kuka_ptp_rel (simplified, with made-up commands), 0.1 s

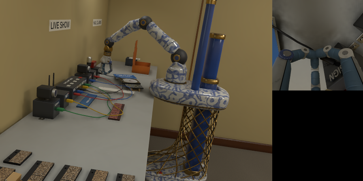R joints 21 49 2 81 -1 47 -20, 596 -188 37, 8 -1 -100, 100 1 8, 1, tips 0 -9 134, 8 -2 134, -8 -2 133. Torso joints 526. Base. Camera 202 1837 508, 6 -96 -27, -99 -10 12

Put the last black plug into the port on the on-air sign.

PTP_REL {A1 0.07, A2 -0.12, A3 0.01, A4 0.16, A5 0.00, A6 -0.04, A7 -0.07}
GRIP(0.0)
SET_index({index_x -1.0, index_y -1.0, index_z -1.0})
